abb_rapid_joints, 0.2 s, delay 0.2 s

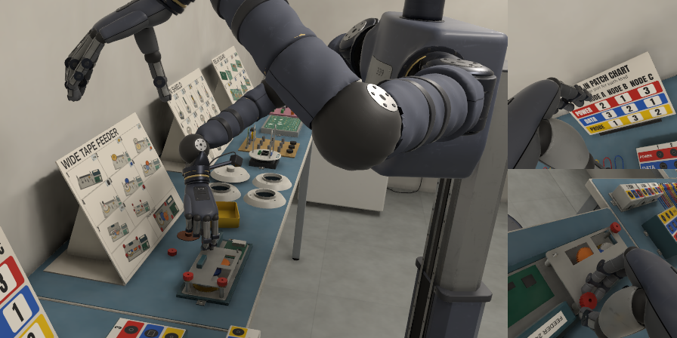R joints 44 50 -74 95 96 -55 -73, 411 -172 49, 0 -1 -100, -19 98 -1, 13, tips 14 33 123, 24 62 125, 6 61 124, -10 40 59, -21 40 54. L joints 92 51 -58 103 70 -98 44, 560 254 503, 0 0 -100, -100 0 0, 96, tips 15 12 123, 21 -106 124, 4 -106 125, -13 -107 122, -28 -104 102. Torso joints 861. Base. Camera 475 1068 699, -12 -93 -35, -99 10 7
T_ROB_R: MoveAbsJ [43.6,50.2,-74.4,94.5,95.9,-55.3,-72.5], vmax, fine, tool0;
T_ROB_R: g_MoveTo 13.0;
T_ROB_R: Set_thumb [13.8,33.4,123.2];
T_ROB_R: Set_index [23.5,61.7,124.5];
T_ROB_R: Set_middle [5.5,61.1,123.9];
T_ROB_R: Set_ring [-9.7,40.0,59.3];
T_ROB_R: Set_little [-21.2,39.7,53.9];
T_ROB_L: MoveAbsJ [91.7,50.9,-57.6,102.9,69.8,-97.9,44.4], vmax, fine, tool0;
T_ROB_L: g_MoveTo 96.0;
T_ROB_L: Set_thumb [15.1,12.0,123.1];
T_ROB_L: Set_index [21.1,-105.7,124.2];
T_ROB_L: Set_middle [4.0,-106.2,125.3];
T_ROB_L: Set_ring [-12.5,-106.9,121.5];
T_ROB_L: Set_little [-28.1,-104.4,102.2];
Set_torso [861.3];
Set_base [0.0,0.0,0.0];

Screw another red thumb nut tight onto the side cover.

T_ROB_R: MoveAbsJ [27.4,55.8,-63.3,109.1,59.6,-38.8,-15.0], vmax, fine, tool0;
T_ROB_R: g_MoveTo 0.0;
T_ROB_R: Set_thumb [17.1,50.9,117.1];
T_ROB_R: Set_index [21.8,52.7,121.5];
T_ROB_R: Set_middle [5.4,53.8,120.8];
T_ROB_R: Set_ring [-9.7,41.0,57.3];
T_ROB_R: Set_little [-21.2,40.8,51.9];
T_ROB_L: MoveAbsJ [91.8,51.0,-57.6,103.0,69.9,-98.0,44.4], vmax, fine, tool0;
